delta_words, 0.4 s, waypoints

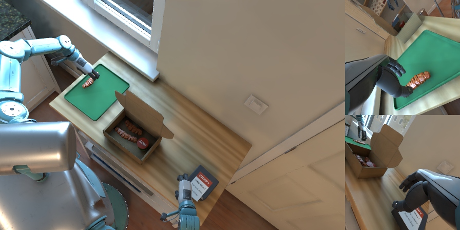R 184 1175 211, -9 94 32, 19 -30 93, 40, tips 15 19 124, 21 74 125, 4 74 125. L -266 1258 778, 12 99 11, -88 5 48, 44, tips 15 -17 124, 21 -76 125, 4 -76 125. Base. Camera 1318, 12 90 42, 99 -13 0

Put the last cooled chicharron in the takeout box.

R right 0 open 1t500500500i500500500m500500500 L right 1 down 41 near 1 tipnear 5 cw 2 tipleft 3 close 1t500500500i500500500m500500500 B500500500
